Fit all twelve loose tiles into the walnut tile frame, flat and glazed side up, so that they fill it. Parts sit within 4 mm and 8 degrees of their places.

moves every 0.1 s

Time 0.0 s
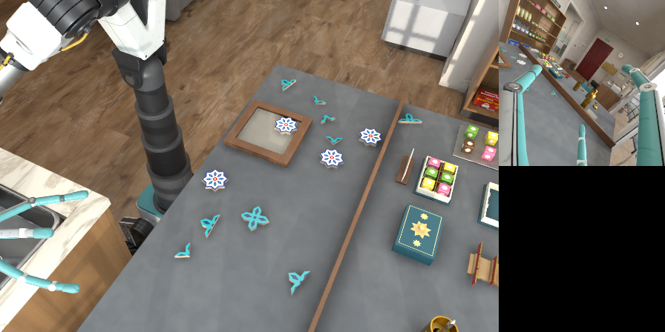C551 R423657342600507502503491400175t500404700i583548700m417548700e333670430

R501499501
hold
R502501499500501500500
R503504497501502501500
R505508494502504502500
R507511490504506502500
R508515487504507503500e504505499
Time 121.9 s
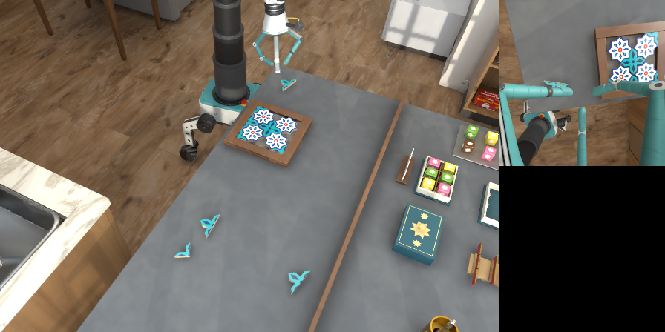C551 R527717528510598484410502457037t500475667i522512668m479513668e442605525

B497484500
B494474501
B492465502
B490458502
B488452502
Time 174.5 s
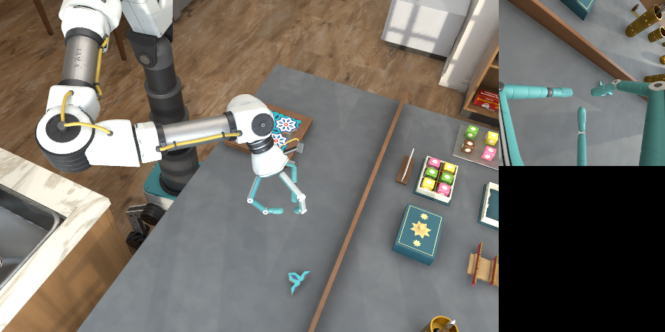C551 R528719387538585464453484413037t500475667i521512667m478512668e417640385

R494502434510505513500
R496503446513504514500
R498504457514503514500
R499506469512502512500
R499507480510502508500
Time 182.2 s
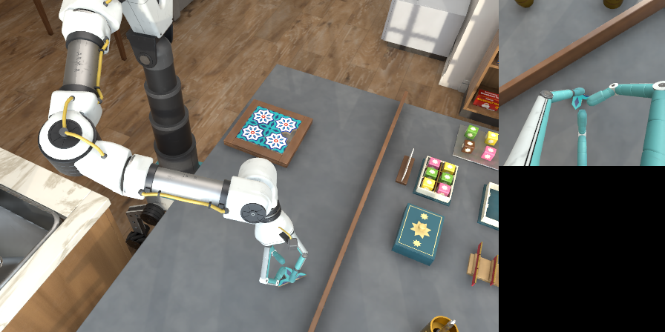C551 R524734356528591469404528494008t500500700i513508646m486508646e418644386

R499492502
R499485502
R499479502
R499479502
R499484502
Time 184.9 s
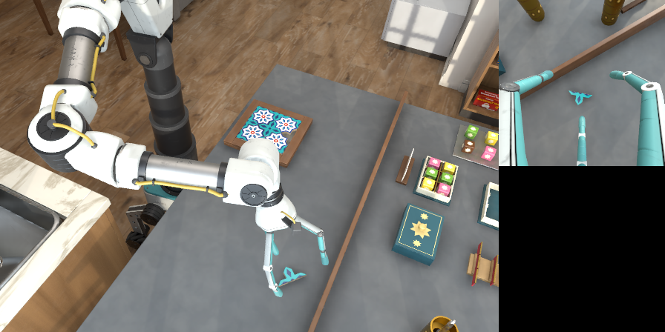C551 R524719356527591469404526492126t500429700i560534700m440534700e416639385

R500494502501493504500t500511500i490494500m510494500
R500494502501492505500t500511500i490494500m510494500
R501494502501491506500t500511500i490494500m510494500
R501494503501489507500t500511500i490494500m510494500
R501495503501488508500t500511500i489494498m510494498
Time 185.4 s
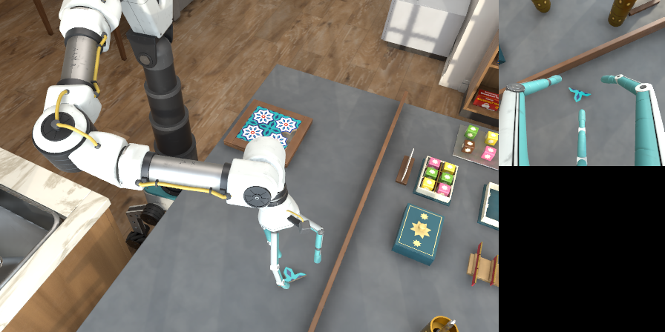C551 R525717356524593473404519482088t500448700i543525700m457525700e419639385

R501495503502487508500t500512494i489494487m510494487
R502496502502487508500t500512483i490494477m510494478
R501496503502486508500t500512473i491495473m509495473
R501497502502486507500t500507481i498499487m503499487
R501497503502486507500t500504487i499499492m502499491
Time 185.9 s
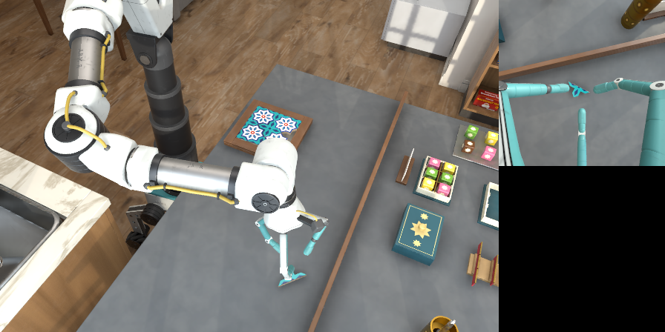C551 R525716357518596480407510464049t500468674i526515671m473515671e423640385

R501498503503486507500t500501500i498499498m502499498
R501499503503486507500t500505500i493496496m506496496
R501501502503486507500t500501499i499500500m501499500
R501502502503486507500t500500495i502501499m498501499
R501504503503486507500
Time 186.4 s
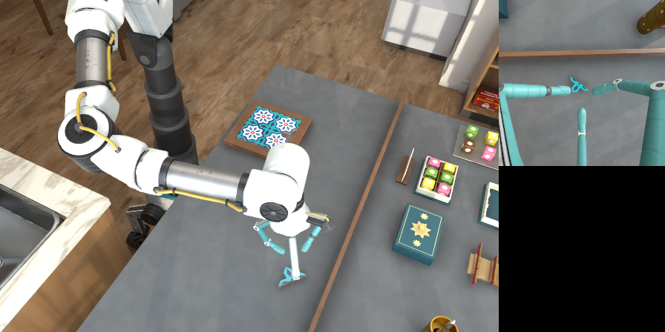C551 R525717358512598487415503447044t500471669i524514668m476514668e429641386

R501506503503486506500
R501509503504486506500
R501511502504486506500
R501514502504487505500
R501516502503488504500
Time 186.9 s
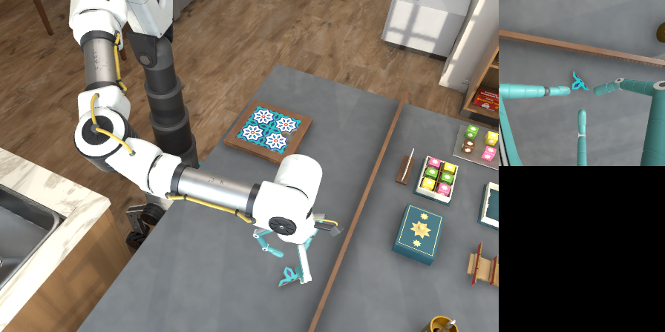C551 R525721359505600494427500432047t500470667i526515667m474515668e435643387

R501519503503489504500
R500520502503490503500
R500523502502492503500
R500526502502493502500
R500530502
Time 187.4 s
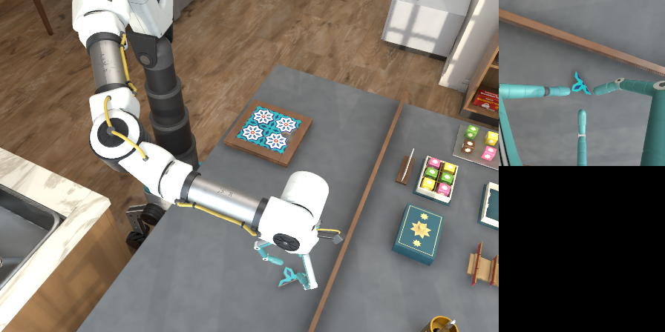C551 R526730360501600499436500423047t500470667i526515667m474515668e440647390

R500536502501497501500
R499535502
R499528502
R499517501
R499509501
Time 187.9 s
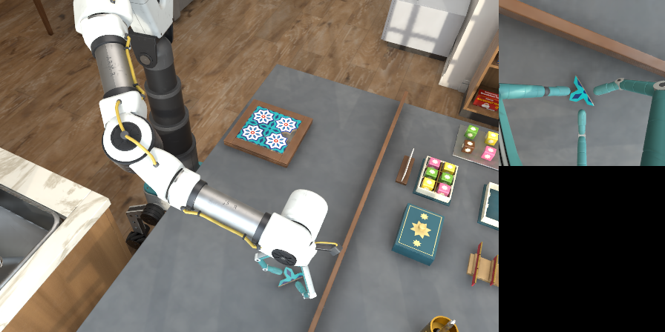C551 R526743360500600500438500421047t500470667i526515667m474515668e444651392

R499505502
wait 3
R499498501
hold
hold
R499501501t500505500i496498500m504498500
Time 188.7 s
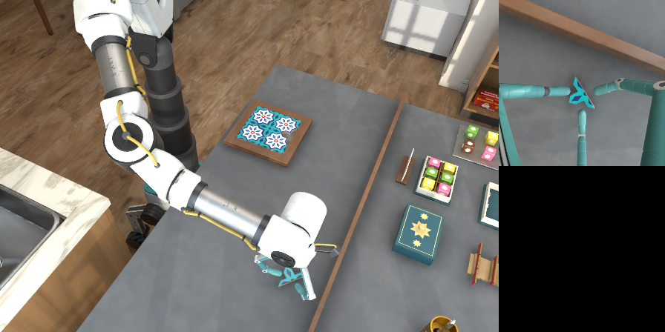C551 R526744360500600500438500421047t500470667i526515667m474515668e444652393

R498505501
R498507501t500505500i496498500m504498500
R498506501t500505500i496498500m504497500
Rt500505500i496498500m504497500
Rt500505500i496498500m504498500
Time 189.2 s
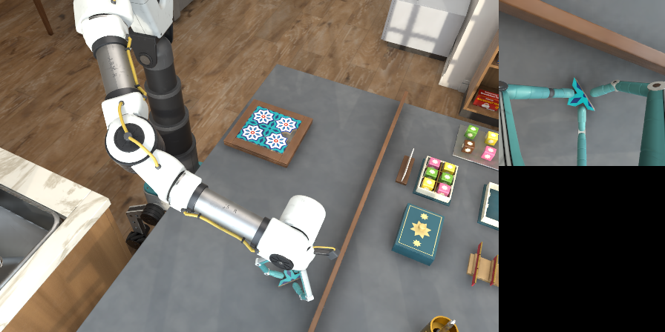C551 R525747360500600500438500421031t500479667i519511667m481511667e444653393

Rt500505500i496498500m504498500
Rt500505500i496498500m504498500
Rt500505500i496497500m504498500
Rt500499500i496497500m500500499
Ri496498500m500500499
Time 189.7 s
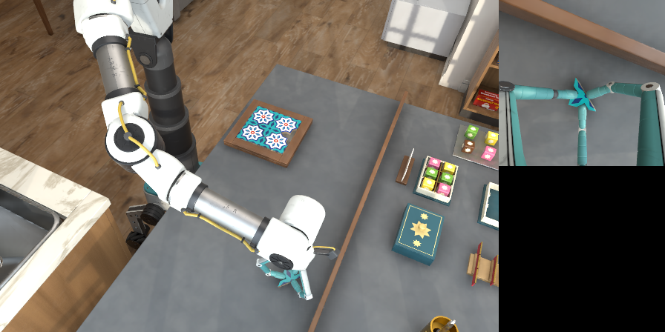C551 R525747360500600500438500421020t500484668i513507667m484510668e444653393

Ri496498500
Ri496498500
Rt500502499i499499499m501499499
Rt500503499i499499499m503498499
Ri499499499
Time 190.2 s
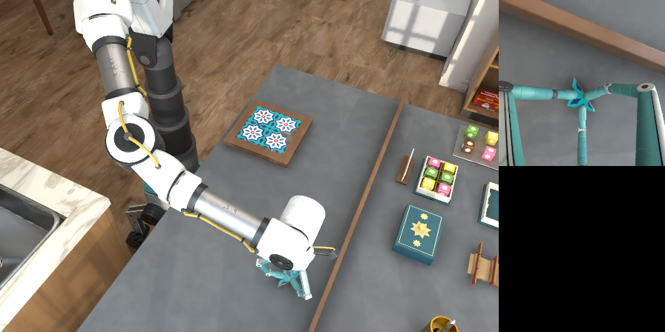C551 R525747360500600500438500421018t500484667i510505667m484510667e444653393

hold
R500496502
R500493502
R499488502
R499483502
R499477506497499497500
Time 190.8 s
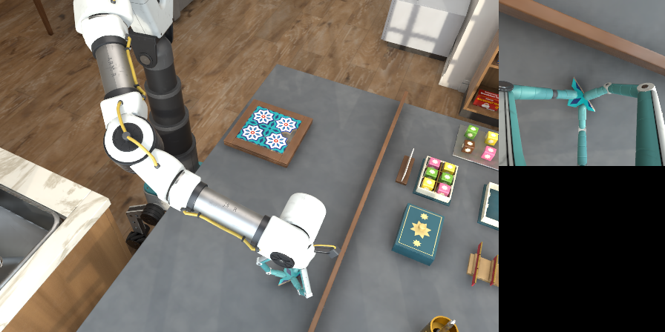C551 R525744360500600500438500421018t500484667i510505667m484510667e444652393

R499473512493498494500
R498474524488497489500
R497476537484495485500
R497481554482492482500
R497483568483489482500t500503499i498500499m503497498
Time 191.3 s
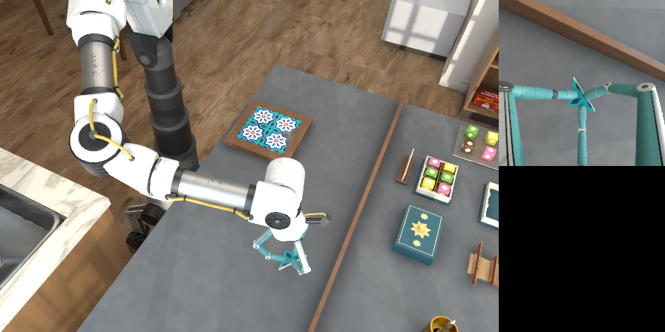C551 R526735367515597483442495419018t500484667i510505667m484510667e428647388

R499486582487486484500
R501488590491484488500
R502490595496483493500i498499499
R503492595499483498500
R504494595501482500500
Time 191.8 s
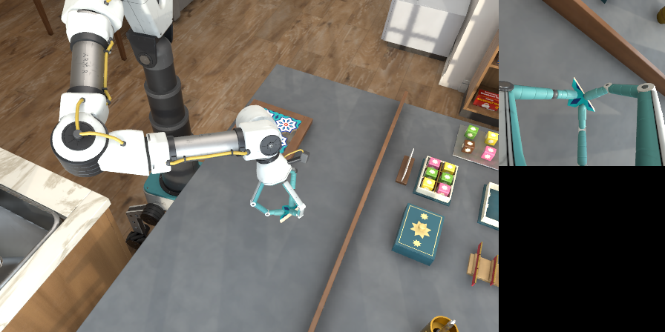C551 R529731401534591476459491409018t500484667i509506667m484510667e423647387

R504497595502482501500
R503498595502482501500
R504499594502483502500
R504501594503483504500
R506502592504483508500
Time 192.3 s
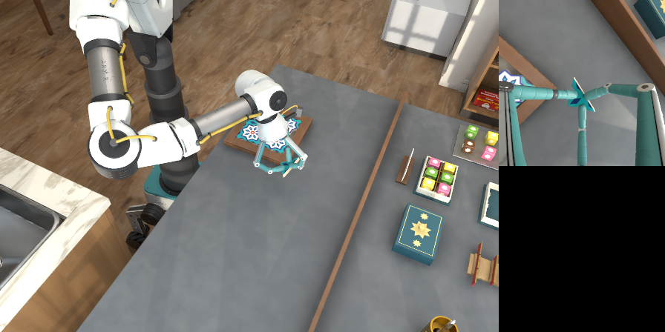C551 R532731439536592487482493402018t500484667i509506667m484510667e436658394

R506503586505484514500
R507503578505485519500
R507505566505487522500
R507506555503490523500
R505508540502493521500
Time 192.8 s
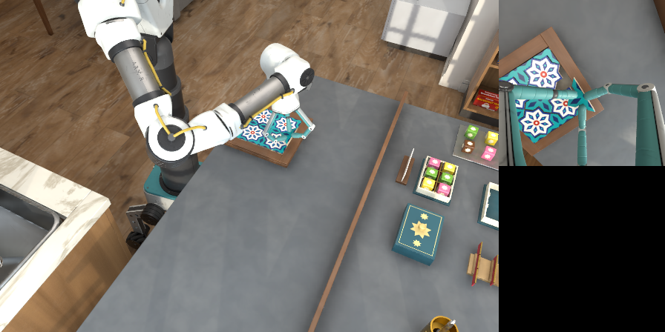C551 R534734469515599499502498400018t500484667i509506667m484510667e460667408

R504510528501495516500
R501511516501497510500
R500510508
R499508503
R499505501
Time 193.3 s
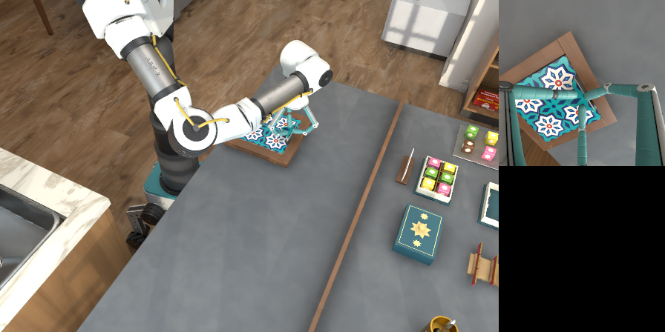C551 R534738476500600500506500400018t500484667i509506667m484510667e468669415

hold
R500501501499500500500
hold
hold
hold
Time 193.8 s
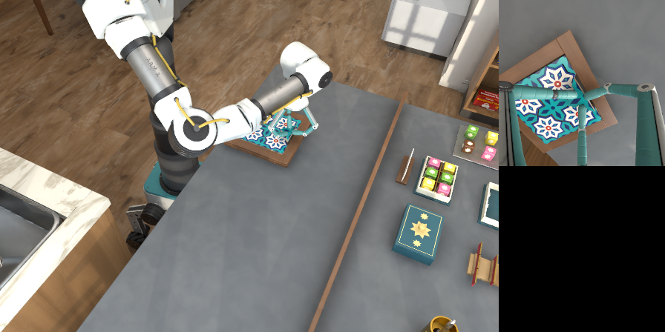C551 R534739476500600500507500400018t500484667i509506667m484510667e468669416

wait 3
R499499501
hold
hold
R500500500500501500500
R501500500500502500500t500503497i499498499
R501501500
R501502501500502500500
